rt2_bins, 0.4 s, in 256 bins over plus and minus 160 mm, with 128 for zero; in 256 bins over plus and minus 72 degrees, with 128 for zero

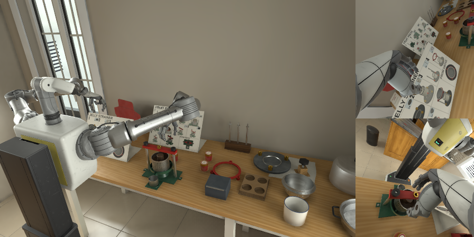R 554 -281 276, 0 2 -100, -89 46 0, 65, tips 12 10 134, 25 91 135, 7 91 135, -11 43 71. L 605 310 343, 0 0 -100, -78 63 0, 42, tips 14 -22 134, 25 -80 135, 7 -80 135, -11 -43 71. Base. Camera -560 -941 995, 80 43 -43, 44 -89 -6

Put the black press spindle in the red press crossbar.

0 144 59 124 128 128 184 95 128 128 128 128 128 128 128 128 128 128 128 128 128 128 128 128 128 128 152 128 128 128 128 128 128 128 128 128 128 128 128 128 128 128
